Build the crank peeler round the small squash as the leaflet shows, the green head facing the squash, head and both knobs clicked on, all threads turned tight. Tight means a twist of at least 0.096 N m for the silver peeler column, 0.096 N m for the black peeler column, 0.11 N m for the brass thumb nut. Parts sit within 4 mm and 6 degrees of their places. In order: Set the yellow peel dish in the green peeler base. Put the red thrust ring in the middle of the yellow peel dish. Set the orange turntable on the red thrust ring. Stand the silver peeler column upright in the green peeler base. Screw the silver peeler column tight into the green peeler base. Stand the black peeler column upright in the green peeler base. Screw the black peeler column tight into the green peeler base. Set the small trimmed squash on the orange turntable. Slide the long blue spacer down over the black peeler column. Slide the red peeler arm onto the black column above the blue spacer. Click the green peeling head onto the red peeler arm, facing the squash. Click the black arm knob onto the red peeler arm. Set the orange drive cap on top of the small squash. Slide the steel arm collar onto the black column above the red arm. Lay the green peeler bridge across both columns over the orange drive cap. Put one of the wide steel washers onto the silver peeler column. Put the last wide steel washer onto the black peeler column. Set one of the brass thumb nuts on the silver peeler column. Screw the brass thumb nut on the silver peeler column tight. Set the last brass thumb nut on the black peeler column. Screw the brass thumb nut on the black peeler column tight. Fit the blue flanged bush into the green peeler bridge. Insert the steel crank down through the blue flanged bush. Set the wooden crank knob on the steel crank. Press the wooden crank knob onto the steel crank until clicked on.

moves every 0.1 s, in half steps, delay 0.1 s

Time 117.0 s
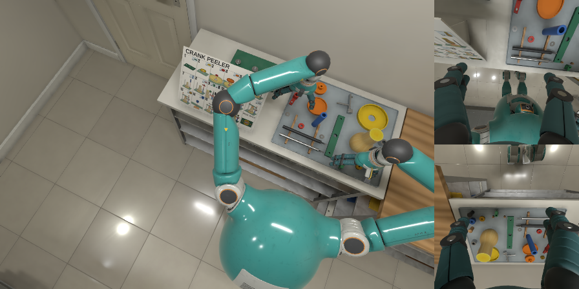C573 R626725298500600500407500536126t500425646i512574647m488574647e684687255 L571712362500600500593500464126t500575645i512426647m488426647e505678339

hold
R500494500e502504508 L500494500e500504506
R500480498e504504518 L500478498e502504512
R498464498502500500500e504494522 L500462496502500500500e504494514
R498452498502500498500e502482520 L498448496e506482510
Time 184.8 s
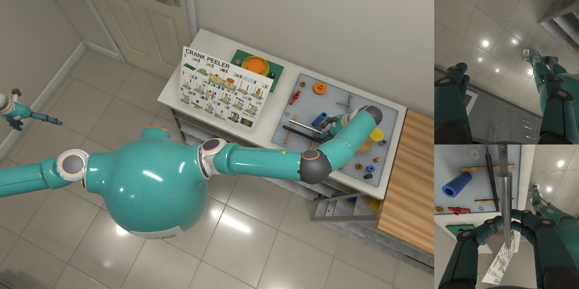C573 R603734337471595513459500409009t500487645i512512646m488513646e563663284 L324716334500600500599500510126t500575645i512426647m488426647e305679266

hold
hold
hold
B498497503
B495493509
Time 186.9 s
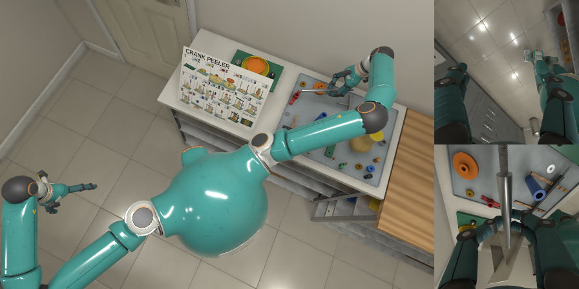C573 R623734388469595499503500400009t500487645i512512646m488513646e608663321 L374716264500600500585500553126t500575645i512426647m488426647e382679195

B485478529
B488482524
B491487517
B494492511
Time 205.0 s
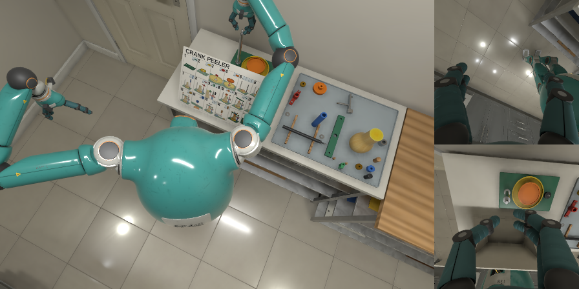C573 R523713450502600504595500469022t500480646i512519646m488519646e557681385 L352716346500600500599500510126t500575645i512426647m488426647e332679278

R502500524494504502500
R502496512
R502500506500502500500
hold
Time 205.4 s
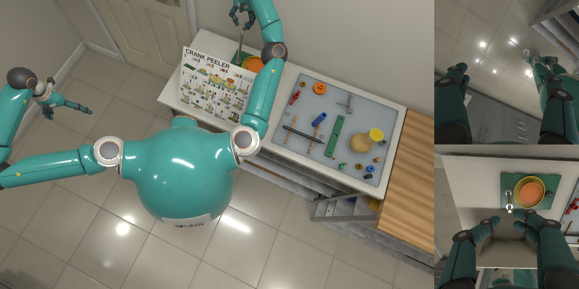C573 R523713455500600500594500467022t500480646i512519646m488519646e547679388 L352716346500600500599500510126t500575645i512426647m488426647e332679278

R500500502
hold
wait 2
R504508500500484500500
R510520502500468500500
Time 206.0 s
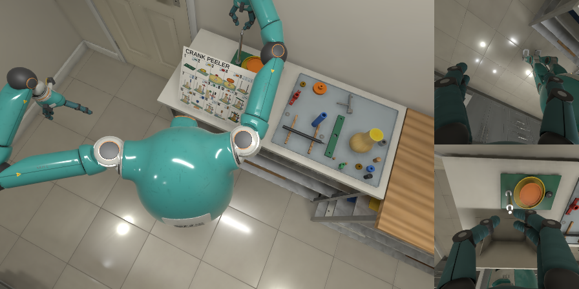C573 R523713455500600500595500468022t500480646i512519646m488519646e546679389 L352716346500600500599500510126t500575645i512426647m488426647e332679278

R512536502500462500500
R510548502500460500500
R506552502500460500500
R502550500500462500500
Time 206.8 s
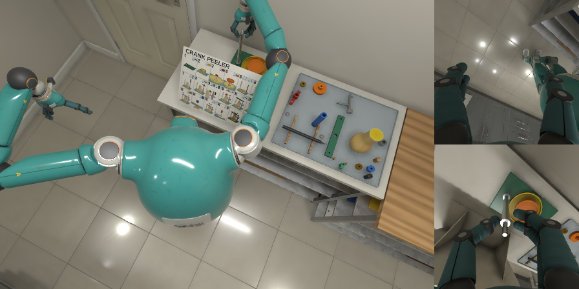C573 R525729455500600500596500529022t500480646i512519646m488519646e553688389 L352716346500600500599500510126t500575645i512426647m488426647e332679278

R500500500502394500500
R500500500502390500500
R502500500500392500500
R500500500500392500500
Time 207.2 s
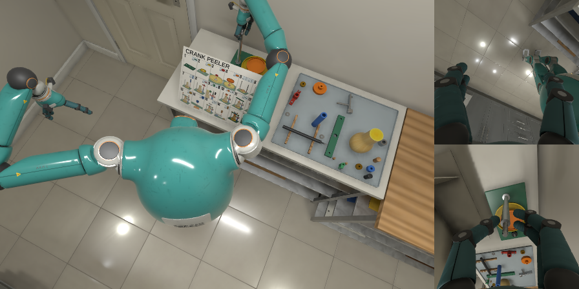C573 R525729455500600500547500588022t500480646i512519646m488519646e553688388 L352716346500600500599500510126t500575645i512426647m488426647e332679278

R500500500502392500500e502496498
R500500500502390500500
R500498500502390498500
R500502500500392498500
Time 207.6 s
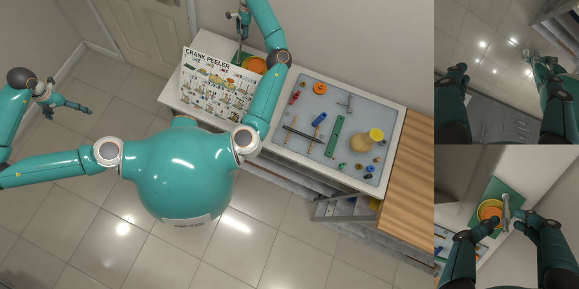C573 R525729455500600501468500595022t500480646i512519646m488519646e553688388 L352716346500600500599500510126t500575645i512426647m488426647e332679278

R500500500500392500500
R500500500500392500500e502496498
R500500500502390500500
R500498500502392500500
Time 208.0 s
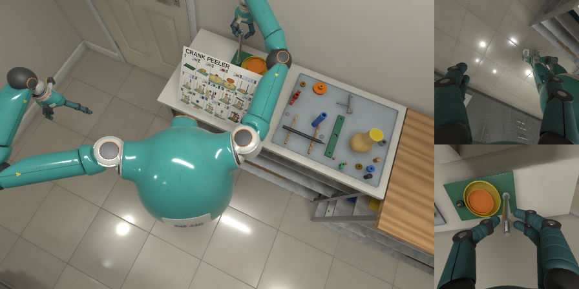C573 R525729456500600500409500542022t500480646i512519646m488519646e553688388 L352716346500600500599500510126t500575645i512426647m488426647e332679278

R500500500500392498500
R500500500500392498500
R500500500500392500500e502496498
R500500500502390500500
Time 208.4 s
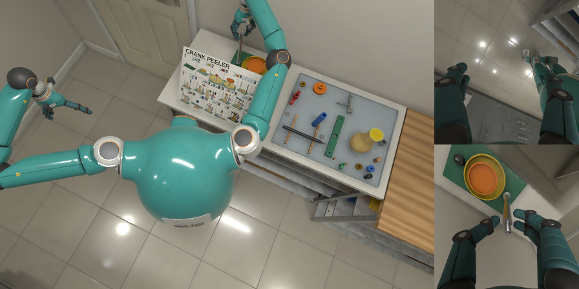C573 R525729455500600500407500463022t500480646i512519646m488519646e553689389 L352716346500600500599500510126t500575645i512426647m488426647e332679278

R500500500502392500500
R502500500500392500500
R500500500500392500500
R500500500502400500500e500496498
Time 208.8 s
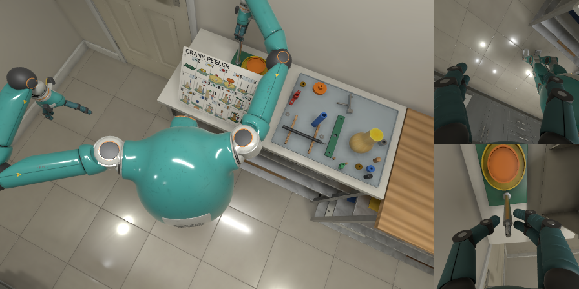C573 R525729455499600500463500407022t500480646i512519646m488519646e553689389 L352716346500600500599500510126t500575645i512426647m488426647e332679278

R500500500502436500500
hold
hold
R500500500500500500500
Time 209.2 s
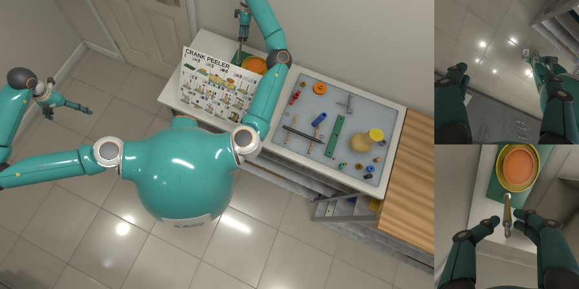C573 R525729455499600500501500400022t500480646i512519646m488519646e553688388 L352716346500600499599500510126t500575645i512426647m488426647e332679278

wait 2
R498500500t500505500i500496500m500496500
R498500498
R498500498t500506500i500495500m500495500
Rt500506500i500495500m500495500
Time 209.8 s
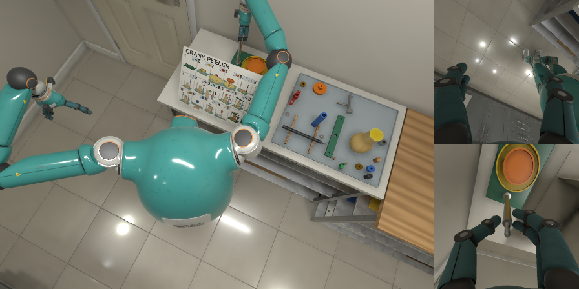C573 R525729455499600500501500400017t500483646i512517646m488517646e553688388 L352716346500600500599500510126t500575645i512426647m488426647e332679278

Rt500501500i500495500m500495500
Ri500495500m500495500
Ri500495500m500495500
R500500500500508500500i500495500m500495500
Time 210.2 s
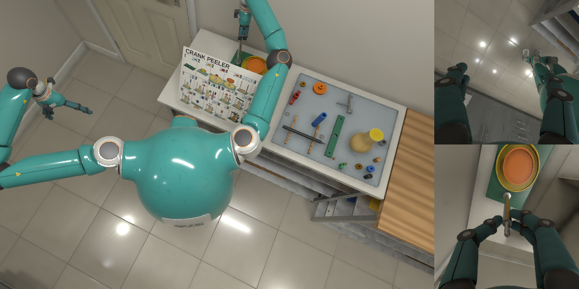C573 R525729455499600500501500400010t500485646i512511647m488512647e553688388 L352716346500600500599500510126t500575645i512426647m488426647e332679278

R500500500500546500500i500495500m500495500
R500500500498586500500t500505498i500498499m500498499
R500502500498606500500t500511496i500495497m500494497
R500502502500610500500t500513495i500494497m500493496
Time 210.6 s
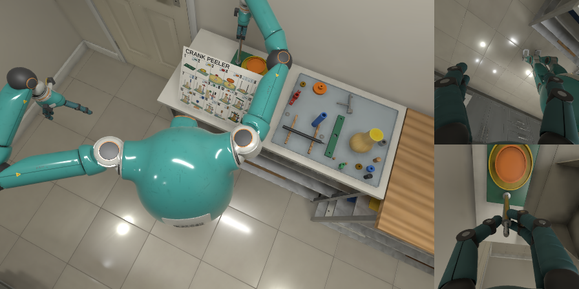C573 R525729455499600500468500405007t500484646i512508647m488509647e553689388 L352716346500600500599500510126t500575645i512426647m488426647e332679278

R500500500500610500500i500493497m500492496e502494500
R498500500498610500500t500513494i500492496m500491495
R498500500498610500500t500514494i500491496m500490496
R498500500500610502500t500514493i500490495m500490495
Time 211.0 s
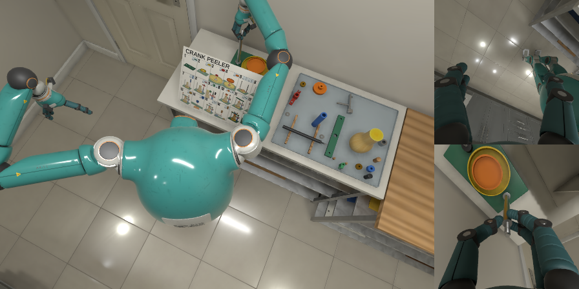C573 R525729455500600500409500459004t500487645i512508646m488508646e553688388 L352716346500600500599500510126t500575645i512426647m488426647e332679278

R498498500500610502500m500490496
R498498500500612500500e498494500
R498498502498610500500
R500498502500610500500
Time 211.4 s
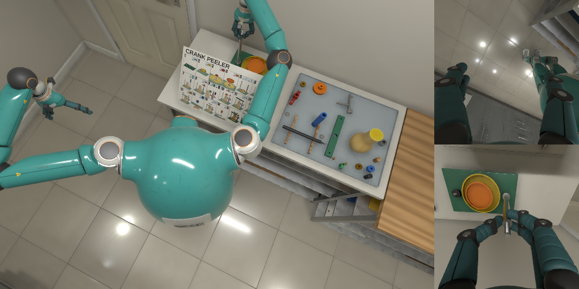C573 R525729455500600500408500540004t500487645i512507646m488508646e553689388 L352716346500600500599500510126t500575645i512426647m488426647e332679278

R500500500500610500500
R500498502500610502500e500496500
R500498502498610502500
R500498502498612500500
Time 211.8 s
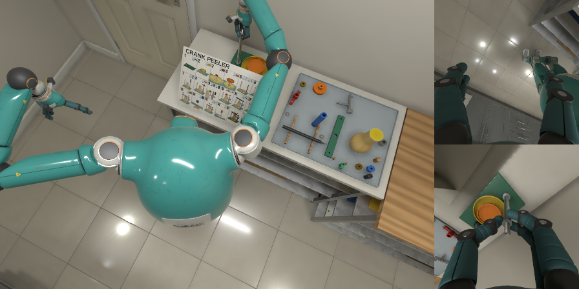C573 R525729455500600500466500594004t500487645i512507646m488508646e553688388 L352716346500600500599500510126t500575645i512426647m488426647e332679278

R500500502500612500500
R500500502500612500500e502496498
R500498502500610500500
R500498500500610500500
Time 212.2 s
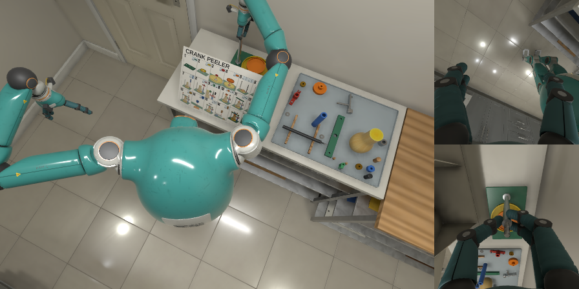C573 R525729455500600500547500588004t500486645i512507646m488507646e553688388 L352716346500600500599500510126t500575645i512426647m488426647e332679278

R500500500500610500500
R502500500498610502500
R502498500498610502500e498494500
R500498500500612500500
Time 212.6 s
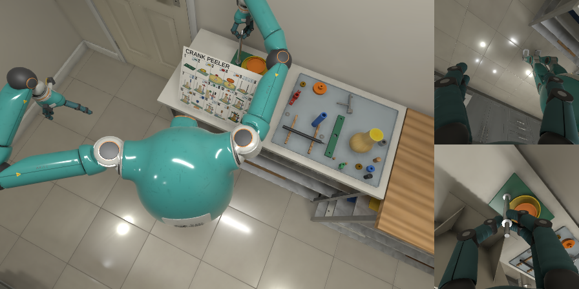C573 R525729455500600500597500526004t500487645i512507646m488508646e553689388 L352716346500600500599500510126t500575645i512426647m488426647e332679278

R500500500500610500500
R502500500498602500500
R500498500498566500500
R500498500
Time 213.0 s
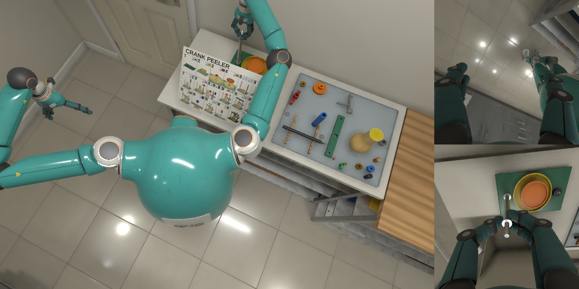C573 R525729455500600500585500448004t500487645i512507645m488508646e553688388 L352716346500600500599500510126t500575645i512426647m488426647e332679278

hold
hold
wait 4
Rt500507497i500496498m500495498
R500498500500502500500t500501500i500499500m500499500
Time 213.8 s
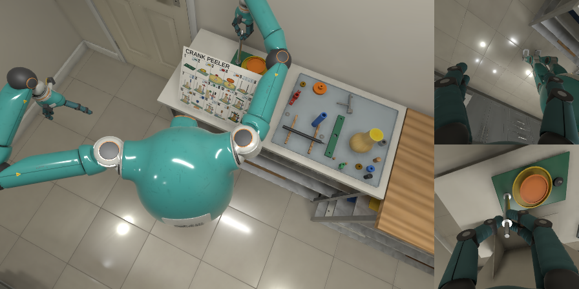C573 R525729455500600499580500440004t500487645i512507646m488508646e553688388 L352716346500600500599500510126t500575645i512426647m488426647e332679278

Rt500498500i500501500m500502500
R500498500500494500500t500497500i500503500m500503500
R500498500502454500500t500497500i500504500m500504500
R500498500502412500500t500494500i500510500m500510500e504494498
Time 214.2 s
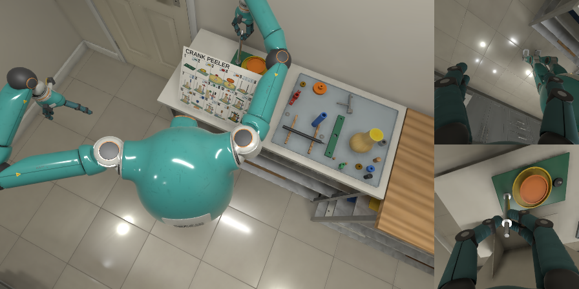C573 R525729455500600499583500445009t500484645i512510646m488510646e553688388 L352716346500600500599500510126t500575645i512426647m488426647e332679278

R500500500500394500500t500496500i500510500m500511500
R500500500500390500500t500498500i500507501m500507500
R500500500502388500500
R502502498502388500500
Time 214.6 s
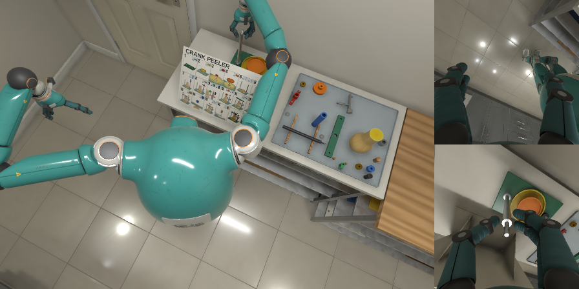C573 R525729455500600500598500520023t500479646i512519646m488520646e553688388 L352716346500600500599500510126t500575645i512426647m488426647e332679278

R502500498500388500500e500496498
R500500500500390500500
R498498502502390500500
R500502500502390498500
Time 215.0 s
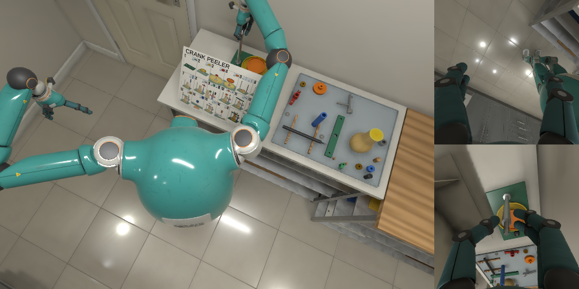C573 R525729455500600500551500586023t500480646i512519647m488520646e553688388 L352716346500600500599500510126t500575645i512426647m488426647e332679278

R500500500502388500500
R500500500500388500500e502496500
R500500500500388498500
R500498500502390500500
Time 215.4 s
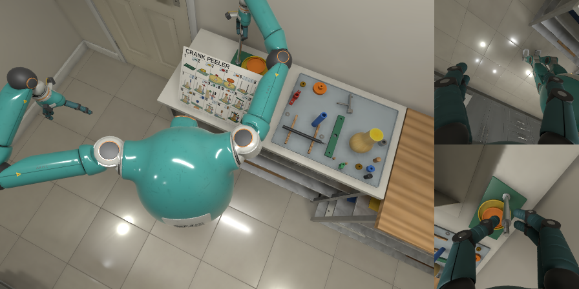C573 R525729455500600500471500596023t500480646i512519647m488520646e553688388 L352716346500600499599500510126t500575645i512426647m488426647e332679278

R500496500502388500500
R500500500500388500500
R500502500500390500500e498496498
R500502500502388500500
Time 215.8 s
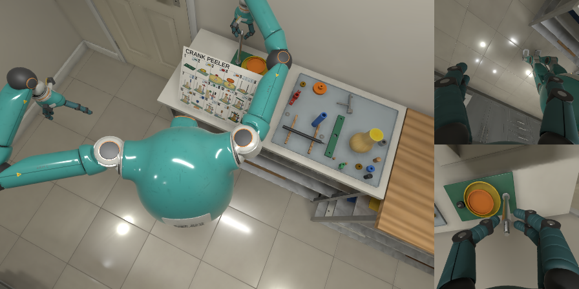C573 R525729455500600500409500542023t500480646i512519647m488520646e553689388 L352716346500600500599500510126t500575645i512426647m488426647e332679278

R500498500502390500500
R500502500500390498500
R500498500502390498500
R500500500502388500500
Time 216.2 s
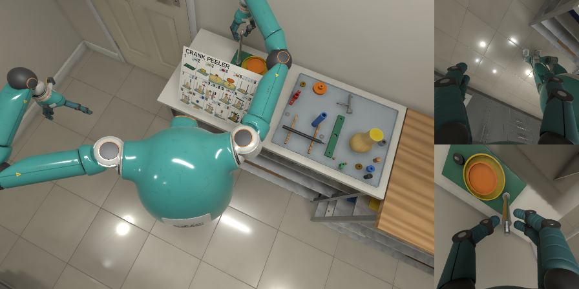C573 R525729455500600500408500462023t500480646i512519647m488520646e553689388 L352716346500600499599500510126t500575645i512426647m488426647e332679278

R500500500500388500500e500496500
R500500500500390500500
R500498500502388500500
R500498500502398500500
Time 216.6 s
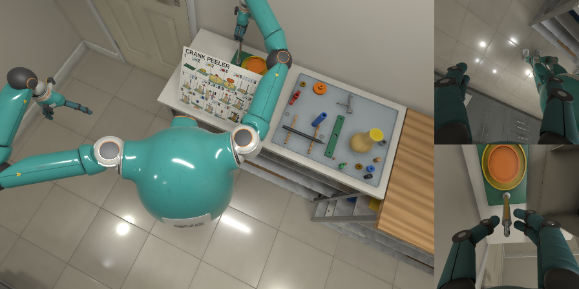C573 R525729455499600500466500406023t500480646i512519647m488520646e553689388 L352716346500600500599500510126t500575645i512426647m488426647e332679278

R500500500500434498500
hold
R500500500
hold
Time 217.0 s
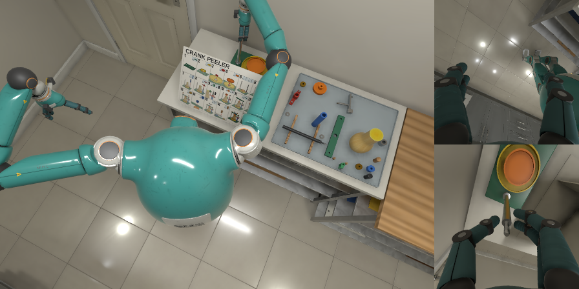C573 R525729455500600500505500400023t500480646i512519647m488520646e553689389 L352716346500600500599500510126t500575645i512426647m488426647e332679278

Rt500504500i500495500m500496500
Rt500505500i500494500m500495500
Rt500505500i500494500
Rt500505500i500494500m500495500
Rt500501500i500494500m500495500
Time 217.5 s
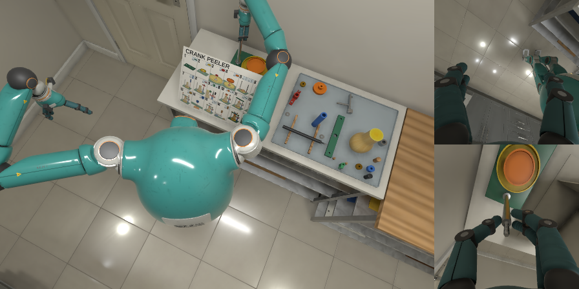C573 R525729455500600500505500400015t500484646i512515647m488516647e553689389 L352716346500600500599500510126t500575645i512426647m488426647e332679278

Ri500494500m500495500
Ri500494500m500495500
Ri500494499m500495500
Ri500499499m500495500
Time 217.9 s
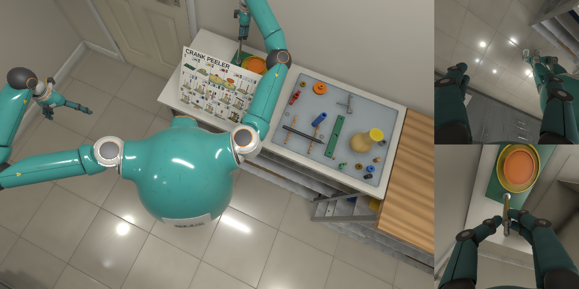C573 R525729455500600500505500400008t500484646i512508648m488510647e553689389 L352716346500600500599500510126t500575645i512426647m488426647e332679278

Rt500502500i500497499m500499500
Rt500508497i500493497m500496498
Rt500512495i500490496m500493496
R500500502500506500500t500512495i500490496m500492496
R500500500500546502500i500490496e502494496
R500500500500588502500
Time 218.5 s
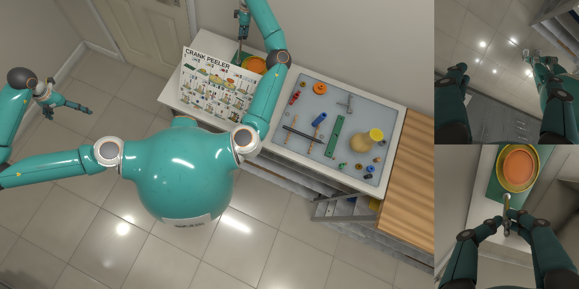C573 R525729455500600499499499400005t500486645i512507647m488508646e553689389 L352716346500600500599500510126t500575645i512426647m488426647e332679278

R500500500500606500500
R500500500498610500500
R500500500498610500500t500512495i500489495m500492496
R500500500500612500500t500510496i500491496m500493497e502496500
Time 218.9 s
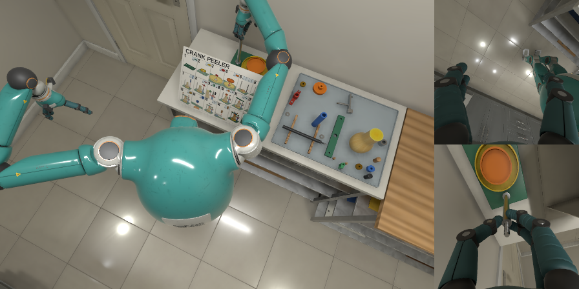C573 R525729455499600500428500430004t500486645i512507647m488508646e553689388 L352716346500600500599500510126t500575645i512426647m488426647e332679278

R500500500500612500500t500512495i500489495m500492496
R500498500500610500500t500513494i500488495m500491496
R500500500498610500500t500515494m500490496
R500500500498610500500t500513495i500489495m500492497e500496500
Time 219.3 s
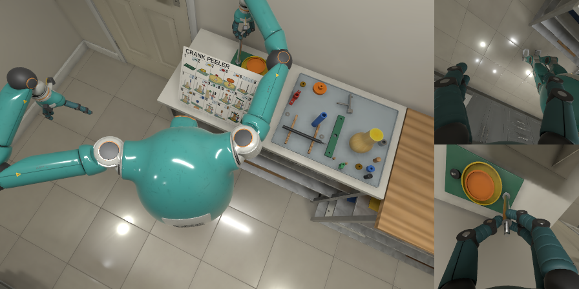C573 R525729455500600500400500505004t500486645i512506647m488508646e553689388 L352716346500600500599500510126t500575645i512426647m488426647e332679278

R500500500500612500500t500511496i500490496m500493498
R500500500500612500500t500512495i500489495m500492497
R500500500500610502500t500514494i500488495m500491496
R500500500500612502500t500513494i500489495m500492496
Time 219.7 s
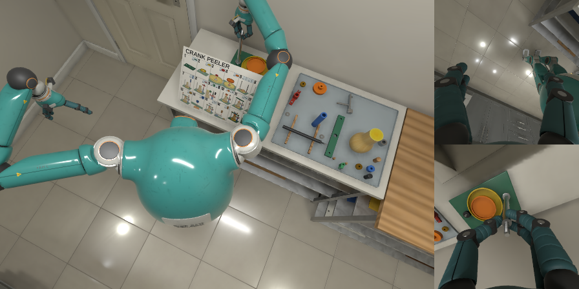C573 R525729455501600500437500578004t500486645i512506647m488508646e554689388 L352716346500600500599500510126t500575645i512426647m488426647e332679278

R500500500498612500500t500514494i500488495m500491496e496494500
R500500500498610500500t500515493i500487494
R500500500500610500500m500490496
R500500500500612500500t500513494i500488494m500491496
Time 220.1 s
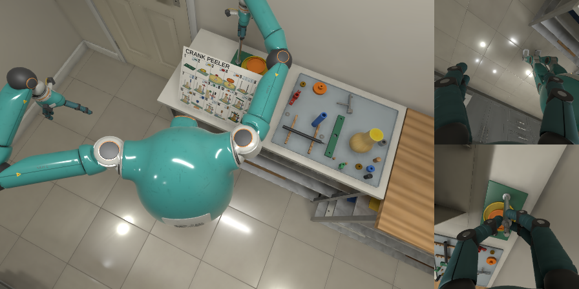C573 R525729455500600500515500599004t500486645i512506647m488507646e553688388 L352716346500600500599500510126t500575645i512426647m488426647e332679278

R500500500498610500500t500514494i500487494m500490496
R500500500498610502500t500513494i500489495m500492496e498494500
R500500500500610502500t500512495m500493497
R500500500500612500500t500510496i500491496m500494497
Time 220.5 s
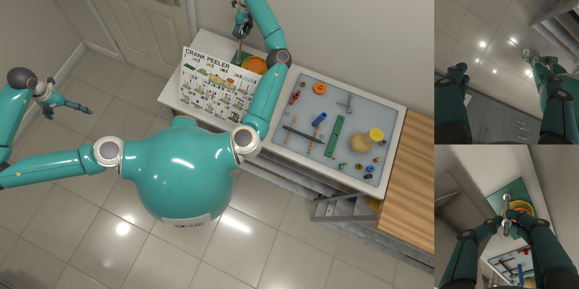C573 R525729455500600500583500556004t500486645i512506647m488507646e553688388 L352716346500600500599500510126t500575645i512426647m488426647e332679278

R500500500498612500500t500511495m500493497
R500500500498612500500i500490496
R500500500500612500500t500510496i500491496e502496498
R500500500500604500500t500512495i500490495
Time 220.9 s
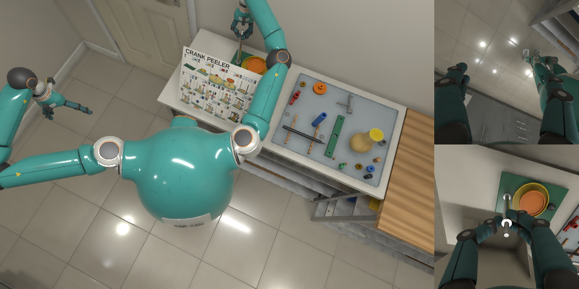C573 R525729455500600499597500476004t500486645i512506647m488508646e553689388 L352716346500600500599500510126t500575645i512426647m488426647e332679278

R500500500500564500500t500510496i500491496
R500500500500522500500m500494498
R500500500500504500500
hold
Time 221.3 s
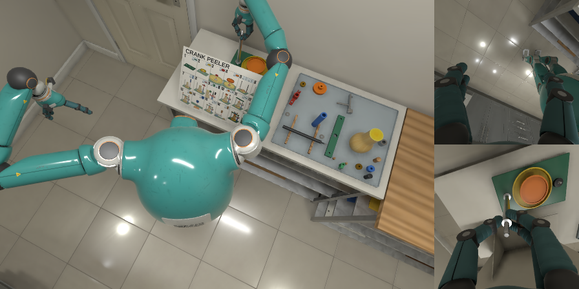C573 R525729455500600500580500440004t500486645i512506647m488508646e553688388 L352716346500600500599500510126t500575645i512426647m488426647e332679278

Rt500508497i500493497m500495498
Rt500503499i500498499m500498499
Rt500499500i500501500m500501500
Rt500498500i500502500m500502500
R500500500500494500500t500497500i500503500m500503500
R500500500500456500500t500496500i500504500m500505500
R500500500500414500500t500493500i500513500m500511500
